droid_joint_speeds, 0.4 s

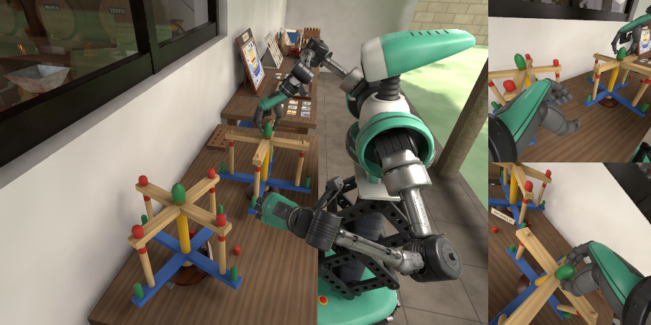R joints 124 24 -92 113 81 -78 76, 422 60 307, 1 0 -100, 96 29 0, 30, tips 15 23 124, 24 68 125, 5 67 125, -9 42 56, -22 42 51. L joints -26 51 61 110 118 -86 -11, 332 408 250, -1 -65 -76, -94 28 -22, 46, tips 15 -16 124, 21 -78 125, 4 -77 125, -13 -78 121, -28 -80 109. Torso joints 249. Base. Camera 317 978 774, 17 -81 -56, -98 -22 2

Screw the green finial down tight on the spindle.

[-0.56, 0.27, 0.39, -0.29, 0.79, 0.49, -2.62, 0.63, 0.001, -0.007, 0.001, 0.000, 0.007, 0.000, 0.000, 0.009, 0.001, 0.000, -0.001, 0.003, 0.000, 0.000, 0.000, 0.00, 0.00, 0.00, 0.00, 0.00, 0.00, 0.00, 0.52, 0.000, 0.000, 0.000, 0.000, 0.000, 0.000, 0.000, 0.000, 0.000, 0.000, 0.000, 0.000, 0.000, 0.000, 0.000, 0.000, 0.000, 0.000, 0.000]
